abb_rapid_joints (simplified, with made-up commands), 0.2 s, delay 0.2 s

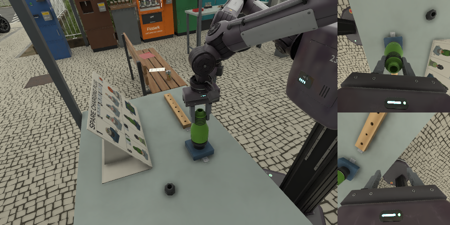R joints 140 57 -129 127 -79 23 8, 384 -251 149, 0 0 -100, -57 -82 0, 72. L joints 136 -5 -131 86 -47 49 95, 496 -31 176, 0 0 -100, 100 4 0, 42. Torso joints 703. Base. Camera 633 435 583, -5 -79 -62, -99 13 -9
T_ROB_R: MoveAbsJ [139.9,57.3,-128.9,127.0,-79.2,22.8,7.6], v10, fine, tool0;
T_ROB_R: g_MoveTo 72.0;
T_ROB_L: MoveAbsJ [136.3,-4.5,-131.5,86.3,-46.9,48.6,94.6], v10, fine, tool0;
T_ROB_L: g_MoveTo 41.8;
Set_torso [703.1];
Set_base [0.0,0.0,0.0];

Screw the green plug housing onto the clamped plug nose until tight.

T_ROB_R: MoveAbsJ [140.0,57.2,-128.7,126.9,-79.3,23.0,7.6], v10, fine, tool0;
T_ROB_L: MoveAbsJ [137.3,-5.3,-133.0,86.7,-44.2,49.2,44.9], v30, fine, tool0;
T_ROB_L: g_MoveTo 32.2;
Set_torso [701.9];
Set_base [0.0,0.1,0.0];
